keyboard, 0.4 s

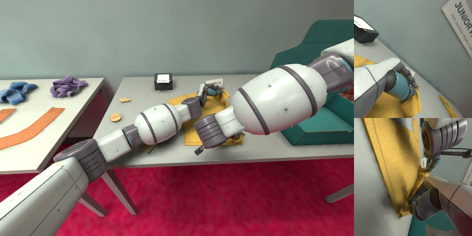R 260 445 401, 81 58 6, -7 0 100, 0, tips 22 53 151, 29 70 154, 6 67 152. L 237 404 673, 92 19 33, 33 1 -94, 0, tips 18 -54 151, 29 -69 154, 6 -69 153. Base. Head -5 42. Camera 491, 0 67 74, 100 0 0

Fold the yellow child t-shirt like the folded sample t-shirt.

L> d1 s1
